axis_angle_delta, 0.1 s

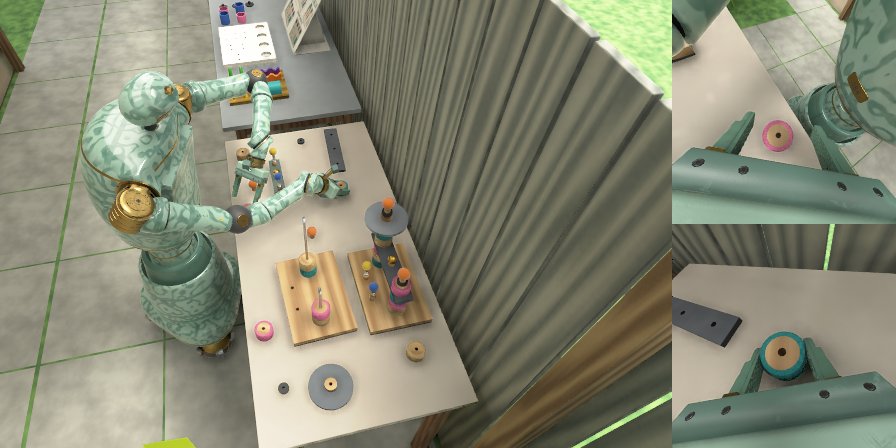R 668 174 21, 56 52 -64, 68 -73 0, 54. L 325 42 97, -29 -57 -77, -89 45 0, 78. Base. Camera 686 -1022 1309, -2 62 -79, 100 3 0

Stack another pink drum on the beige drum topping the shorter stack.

right position: -0.1 -0.2 2.3; gripper: 4.2
left position: 0.0 0.0 0.0
base: 0.0 0.0 0.0
